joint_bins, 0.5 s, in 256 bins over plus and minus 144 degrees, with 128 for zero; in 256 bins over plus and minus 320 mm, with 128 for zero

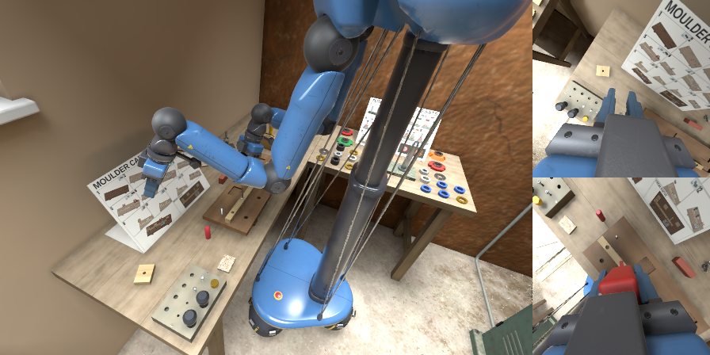R joints -52 0 113 3 -92 -9, 331 122 227, 18 31 -93, 88 -48 1, 46. L joints 33 7 122 4 -108 -7, 451 440 323, 34 15 -93, 40 -92 0, 23. Torso joints 845. Base. Camera -20 810 814, 26 -73 -63, -92 -40 8

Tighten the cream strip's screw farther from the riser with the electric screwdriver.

128 128 129 128 127 128 97 128 128 128 128 128 128 61 128 128 128 128
